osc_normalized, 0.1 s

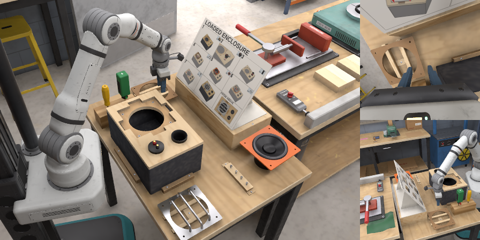R 467 380 119, 0 -1 -100, 13 -99 1, 40. Base. Camera 249 -859 1143, 17 69 -70, 98 -22 2

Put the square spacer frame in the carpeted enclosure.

[-0.004, 0.017, -0.112, -0.007, -0.010, 0.108, 0.27, 0.000, 0.000, 0.000]
